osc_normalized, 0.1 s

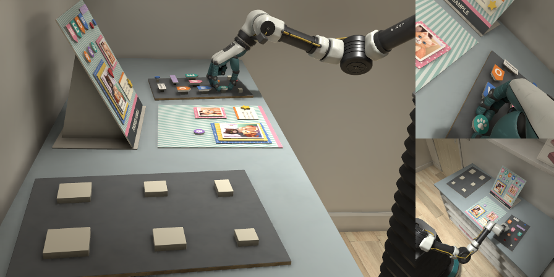R 550 -522 29, 1 0 -100, 100 -5 1, 24, tips 15 26 124, 24 65 126, 6 65 125, -10 40 66, -22 39 60. Base. Camera 1007 960 506, -25 -89 -39, -97 25 4

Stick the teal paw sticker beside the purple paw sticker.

[0.000, 0.000, 0.000, 0.000, 0.000, 0.000, 0.85, 0.006, 0.021, -0.003, 0.000, -0.014, 0.000, -0.001, -0.007, 0.000, 0.000, 0.000, -0.006, 0.000, 0.000, -0.012, 0.000, 0.000, 0.000]
